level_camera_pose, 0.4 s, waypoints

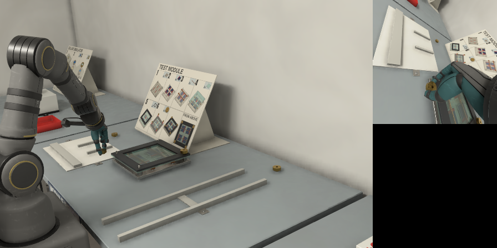R -320 496 1344, 0 100 -2, 20 2 98, 12, tips 13 21 104, 13 54 105, 6 37 53. Base. Camera 565, -2 30 95, 100 8 0
R420624586500600498520502598012t500500500i500500500m500500500 B500500500

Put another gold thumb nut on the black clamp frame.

R425622593500600500462500592000t501509498i502492498
